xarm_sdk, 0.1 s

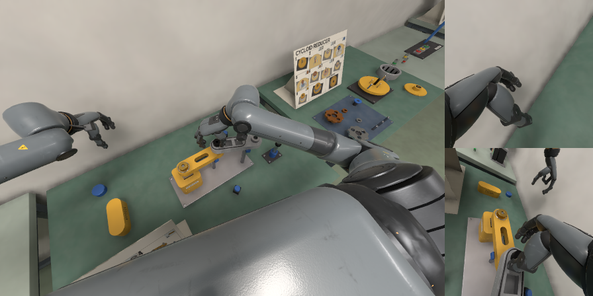R 433 -98 215, -1 -1 -100, 43 90 -1, 51, tips 16 10 124, 26 77 125, 6 77 125, -13 41 67. L 581 255 244, 0 0 -100, -98 18 0, 69, tips 17 -4 124, 27 -89 125, 6 -89 125, -13 -41 67. Base. Camera 115 -25 711, 49 -18 -85, -34 -94 0
right.set_servo_cartesian([432.9, -97.6, 215.0, -179.3, -0.4, 154.8])
right.set_gripper_position(451)
right.move_thumb(16.2, 9.6, 123.8)
right.move_index(26.2, 76.5, 124.8)
right.move_middle(5.6, 77.4, 124.7)
right.move_ring(-13.1, 40.6, 66.6)
left.set_servo_cartesian([580.8, 254.7, 244.1, 179.9, -0.2, -100.4])
left.set_gripper_position(607)
left.move_thumb(17.1, -4.2, 123.5)
left.move_index(27.4, -89.3, 125.0)
left.move_middle(5.6, -89.3, 124.6)
left.move_ring(-13.1, -40.5, 66.8)
base.move(0.0, 0.0, 0.0)

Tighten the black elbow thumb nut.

right.set_servo_cartesian([440.6, -77.0, 216.0, -179.6, -0.4, 158.9])
right.set_gripper_position(374)
right.move_thumb(17.2, 18.5, 123.8)
right.move_index(26.5, 77.1, 124.8)
right.move_middle(5.6, 77.5, 124.6)
right.move_ring(-13.3, 40.6, 66.7)
left.set_servo_cartesian([580.7, 255.6, 243.8, 179.9, -0.2, -100.4])
left.move_thumb(17.0, -4.2, 124.2)
left.move_index(27.7, -89.4, 125.0)
left.move_middle(5.6, -88.8, 124.8)
left.move_ring(-13.2, -40.5, 66.9)
